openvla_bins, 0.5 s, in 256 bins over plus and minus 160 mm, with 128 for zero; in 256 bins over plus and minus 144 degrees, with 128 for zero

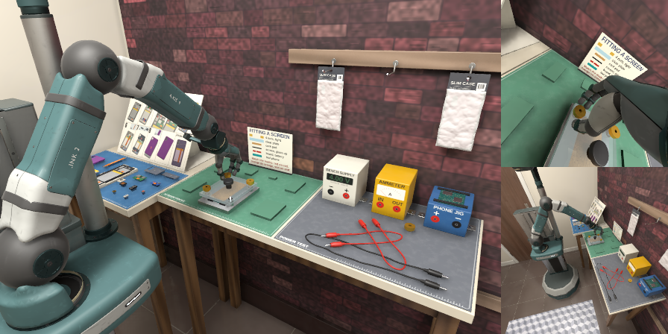R -77 23 1097, -6 87 50, 65 -35 67, 33, tips 14 24 124, 25 71 125, 6 71 125. Base. Camera 533, -4 -91 -42

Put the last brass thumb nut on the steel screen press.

127 116 122 130 128 125 90 128 129 129 127 127 128 128 128 129 128 128 128
